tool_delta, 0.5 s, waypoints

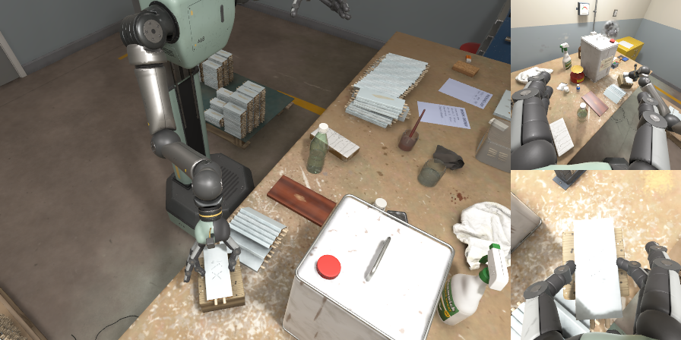R -96 829 361, 8 81 -57, -99 -2 -17, 59, tips 0 -39 145, 23 79 145, 0 38 146, -23 79 145. L 187 412 954, 11 36 -93, -99 -8 -14, 126, tips 0 76 145, 23 -74 147, 0 -74 147, -23 -103 129. Camera 938, 1 76 65, 100 -1 0

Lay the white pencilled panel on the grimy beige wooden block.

R496496511500500500485t500537488i500501500m500449478r500501500 L500500500t500500500r500500500
